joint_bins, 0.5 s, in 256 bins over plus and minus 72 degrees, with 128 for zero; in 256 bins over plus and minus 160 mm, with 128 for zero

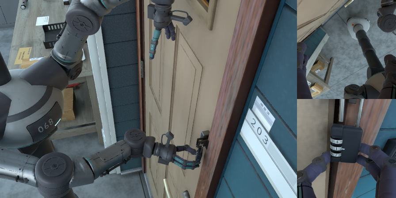R joints 78 -14 84 56 -9 54 -7, 499 144 1424, 95 29 -8, 30 -92 25, 28, tips 0 -23 96, 8 18 97, -8 15 97. L joints 154 -2 -26 44 13 -113 72, 331 242 1672, 0 0 -100, 0 -100 0, 83, tips 0 50 96, 8 -49 97, -8 -49 97. Torso joints 747. Camera 608 -285 2064, -37 61 -70, 86 51 0

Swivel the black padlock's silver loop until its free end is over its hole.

128 131 128 130 126 124 130 27 128 153 108 128 107 115 128 107 115 128 128 128 128 128 128 128 255 128 128 128 128 128 128 128 128 128 128
